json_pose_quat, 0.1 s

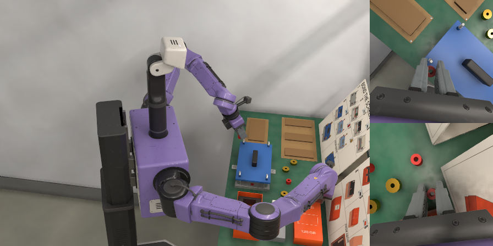R 627 -143 19, 22 37 -90, 87 -50 0, 20. L 418 187 104, 42 8 -91, 19 -98 0, 18. Base. Camera -98 -1337 1325, 14 79 -59, 98 -18 0
{"right": {"position": [0.627, -0.143, 0.019], "rotation": [0.110, -0.844, -0.489, -0.192], "gripper": 0.020}, "left": {"position": [0.418, 0.187, 0.104], "rotation": [0.020, -0.971, -0.095, -0.216], "gripper": 0.018}, "base": [0.000, 0.000, 0.000]}

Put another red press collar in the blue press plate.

{"right": {"position": [0.627, -0.143, 0.020], "gripper": 0.000}, "left": {"gripper": 0.000}}
